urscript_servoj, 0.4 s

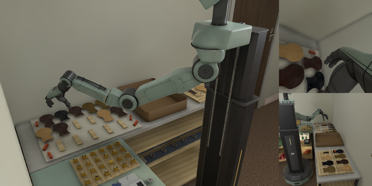R joints 45 55 56 -19 -71 -8, 608 -630 161, -25 -30 -92, 71 -70 3, 99, tips 19 -3 149, 31 115 150, 8 115 150, -13 49 80. Torso joints 593. Base. Camera 856 705 879, -46 -76 -45, -85 53 -2
servoj([0.7887, 0.9633, 0.9817, -0.3256, -1.2395, -0.1443])
rq_move(35)
set_thumb([0.019, -0.003, 0.149])
set_index([0.031, 0.115, 0.150])
set_middle([0.008, 0.115, 0.150])
set_ring([-0.013, 0.049, 0.080])
set_torso([0.593])
set_base([0.000, 0.000, 0.0000])

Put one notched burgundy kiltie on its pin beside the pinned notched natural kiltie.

servoj([0.7897, 0.9614, 0.9869, -0.3239, -1.2413, -0.1459])
set_thumb([0.019, -0.004, 0.149])
set_index([0.030, 0.116, 0.150])
set_base([0.026, 0.000, -0.0012])
